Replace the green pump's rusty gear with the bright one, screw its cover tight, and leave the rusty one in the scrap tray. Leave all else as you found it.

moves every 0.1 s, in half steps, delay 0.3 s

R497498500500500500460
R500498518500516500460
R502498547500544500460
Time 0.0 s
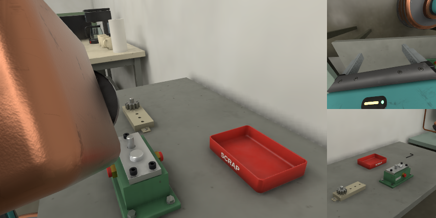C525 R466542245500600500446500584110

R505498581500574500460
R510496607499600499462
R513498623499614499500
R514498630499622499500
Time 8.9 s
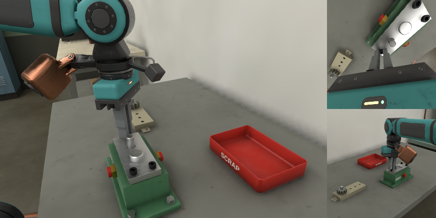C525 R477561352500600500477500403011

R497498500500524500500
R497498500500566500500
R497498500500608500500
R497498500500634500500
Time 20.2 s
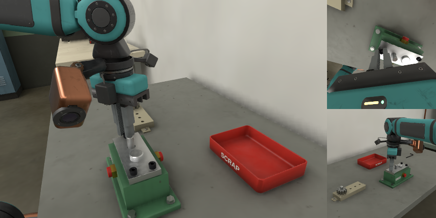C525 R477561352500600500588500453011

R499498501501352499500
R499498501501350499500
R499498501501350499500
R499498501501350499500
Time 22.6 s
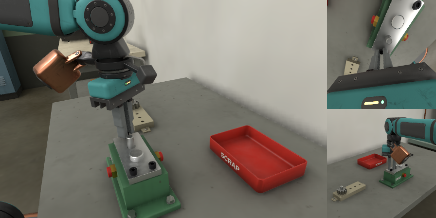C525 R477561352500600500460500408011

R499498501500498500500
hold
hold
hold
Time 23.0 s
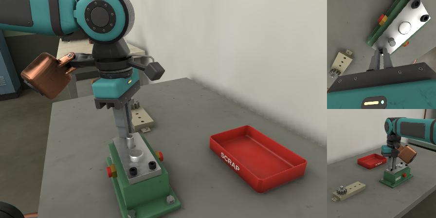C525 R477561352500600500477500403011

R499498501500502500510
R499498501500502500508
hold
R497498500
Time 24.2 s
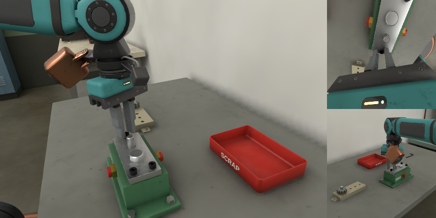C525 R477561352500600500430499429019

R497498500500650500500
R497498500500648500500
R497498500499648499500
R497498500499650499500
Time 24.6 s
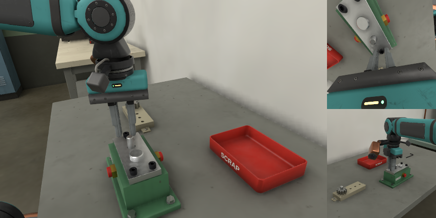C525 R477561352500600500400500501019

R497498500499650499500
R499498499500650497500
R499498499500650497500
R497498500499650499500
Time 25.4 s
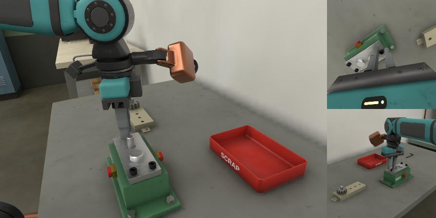C525 R477561352500600500505500600019

R497498500499648499500
R497498500499648501500
R499498499500650500500
R500498500500650500500
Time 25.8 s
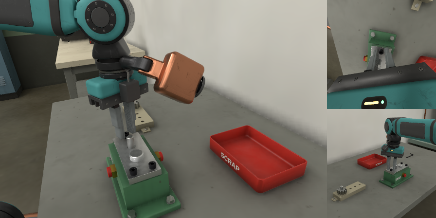C525 R477561352500600500576500566019

R499498499500650500500
R497496500499650501500
R497498500499626501500
R499498501499582501500
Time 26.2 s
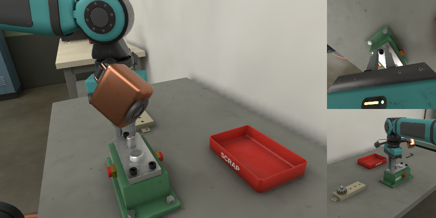C525 R477561352500600500600500491019

R497498500500542500500
hold
R499498499501504501481
hold
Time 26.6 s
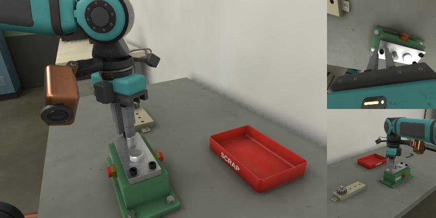C525 R477561352500600499575500434019

hold
R499498501500500500500
R499498501500476500500
R499498501500434500500
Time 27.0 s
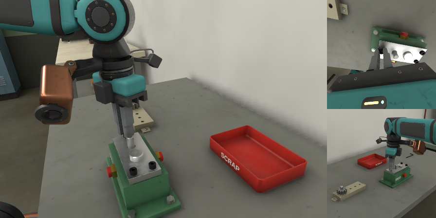C525 R477561352500600500573500431011

R499498501501392499500
R499498501501366499500
R499498501501354499500
R499498501501350499500
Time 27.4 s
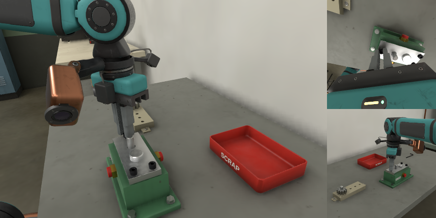C525 R477561352499600500584500445011

R499498501501350499500
R499498501501350499500
R499498501501350499500
R499498501501348499500
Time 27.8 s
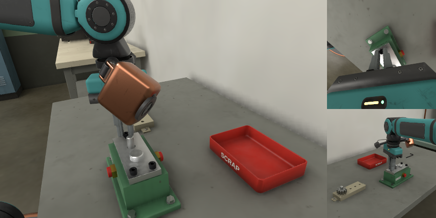C525 R477561352499600499598501518011

R499498501501348499500
R499498501501348499500
R499498501503348500500
R499498501503348500500
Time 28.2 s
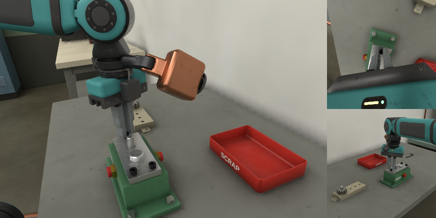C525 R477561352500600499555501583011

R499498501501350501500
R499498501503350500500
R499498501503350500500
R499498501503348500500
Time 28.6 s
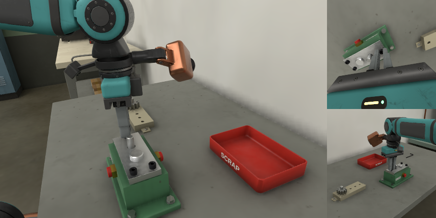C525 R477561352500600499478501597011

R499498501500348500500
R499498501500348500500
R499498501501348501500
R499498501501350501500
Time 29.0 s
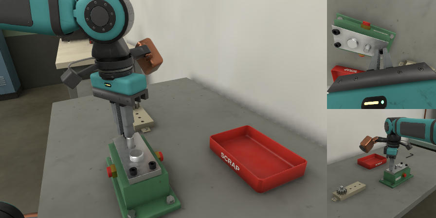C525 R477561352500600500414500552011

R499498501501350501500
R499498501500350500500
R499498501500348500500
R499498501500348500500
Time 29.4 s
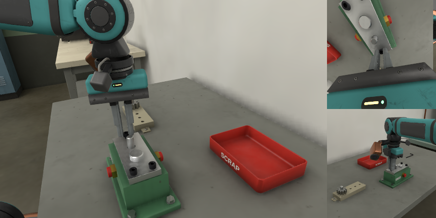C525 R477561352500600500403500474011

R499498501500372500500
R499498501500416500500
R499498501500456500500
hold
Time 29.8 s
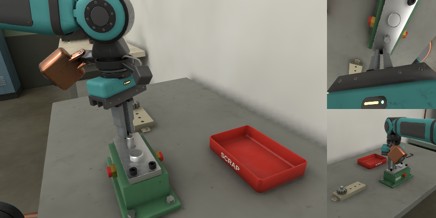C525 R477560352500600500452500413011

hold
hold
hold
R499498501500500500510
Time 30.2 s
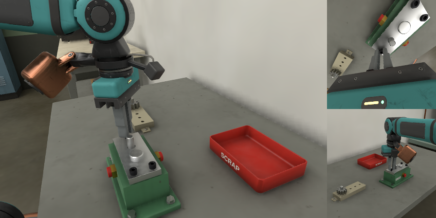C525 R477560352500600500476500403011

R499498501500500500508
hold
hold
R497498500500524500500
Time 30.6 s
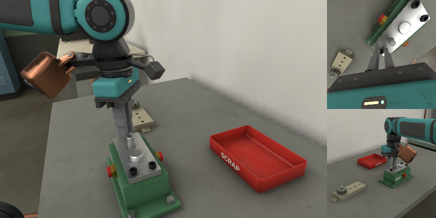C525 R477560352500600500477500403021

R497498500500566500500
R497498500500608500500
R497498500500634500500
R499498499501644499500
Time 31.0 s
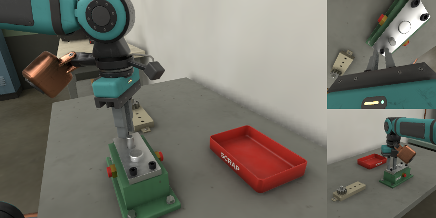C525 R477560352500600500472500404019

R499498499501648499500
R499498499501650499500
R497500500500650500500
R497500500500650500500
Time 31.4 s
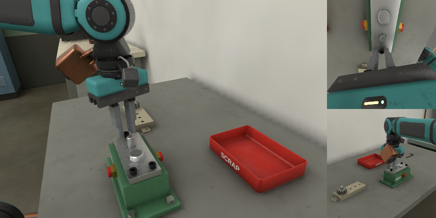C525 R477561352500600500417500444019

R497500500500648500500
R497498500499650499500
R497498500499650499500
R497498500499650499500
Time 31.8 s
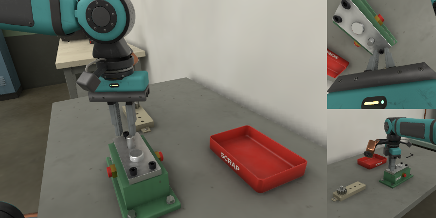C525 R477561352499600500402499521019

R499498499500650497500
R499498499500648497500
R499498499500648497500
R497498500500650500500
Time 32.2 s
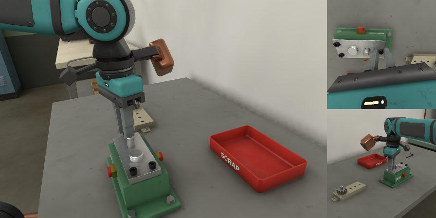C525 R477561352499600500448500585019

R499498501500650500500
R499498501500650500500
R499498501499650499500
R497498500499650501500
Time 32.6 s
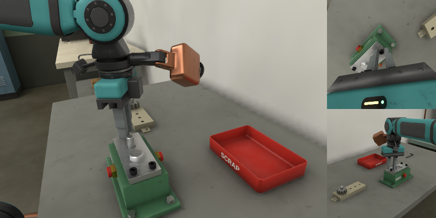C525 R477561352500600500525500597019

R497500500499650501500
R499500499499648501500
R499500499499648501500
R497498500500650500500
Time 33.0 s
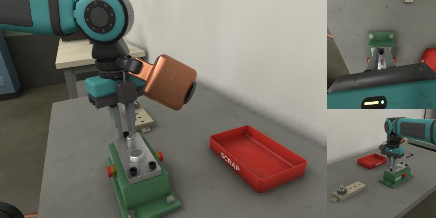C525 R477561352500600500587500549019

R497498500500650500500
R497498500500626500500
R499498499500582500500
hold
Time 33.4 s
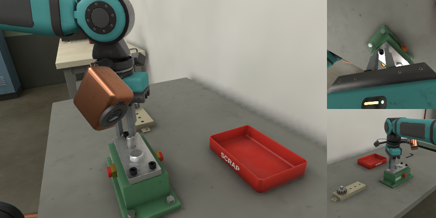C525 R477561352500600500596500471019

hold
R499498501500506500481
hold
hold
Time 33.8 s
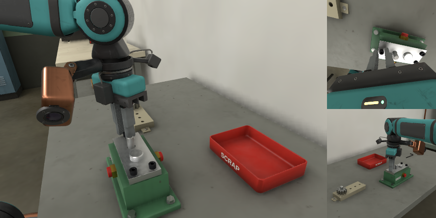C525 R477561352500600500574500432019

hold
R497498500500474500500
R497498500500430500500
R497498500500386500500
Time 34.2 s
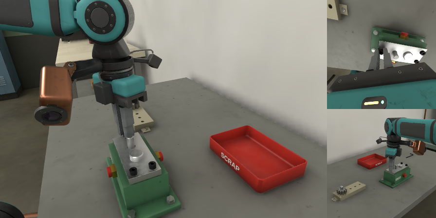C525 R477561352500600500572500431012

R497496500500362500500
R497496500500350500500
R497496500500348500500
R499496501500346500500
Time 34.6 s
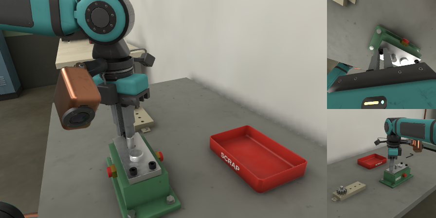C525 R477561352500600500593500462012

R499496501500346500500
R499496501501344499500
R499496501501344499500
R499496501501344499500
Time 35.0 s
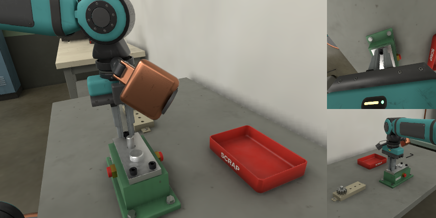C525 R477561352499600499591501542012

R499494501501344499500
R499494501503346500500
R499494501503346500500
R499494501503346500500
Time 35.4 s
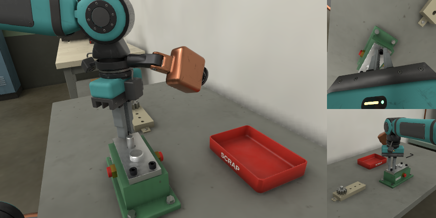C525 R477561352500600499530501595012

R499494501503344500500
R499494501503344500500
R499494501501344501500
R499494501501346501500
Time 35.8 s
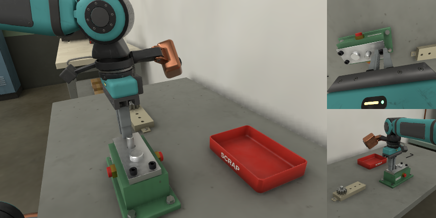C525 R477561352500600499449501586012

R499492501501346501500
R499492501501346501500
R499492501500344500500
R499496501500370500500
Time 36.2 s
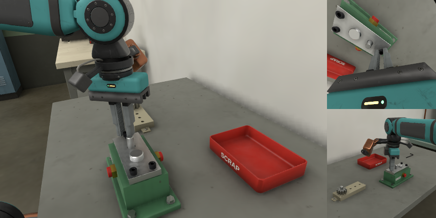C525 R477561352500600500402500520012

R497498500500414500500
hold
hold
R497498500500494500500
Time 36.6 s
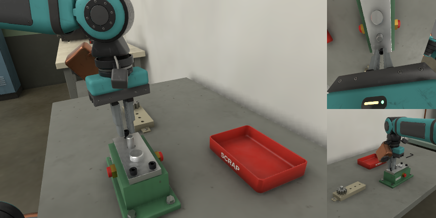C525 R477560352500600500416500446012

hold
hold
hold
R499488499
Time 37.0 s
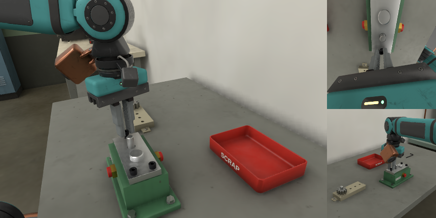C525 R477560352500600500423500436012

R499476499
R499460499
R498446504
R499436525500504500500
R496434552500510500500
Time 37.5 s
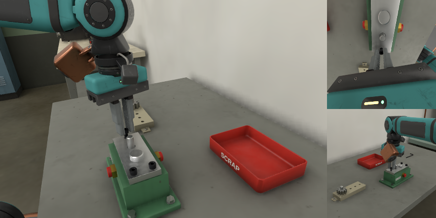C525 R477558352500600500423500436012

R495452588500514500500
R492476617500516500500
R491498634500518500500
R491508640501518499500
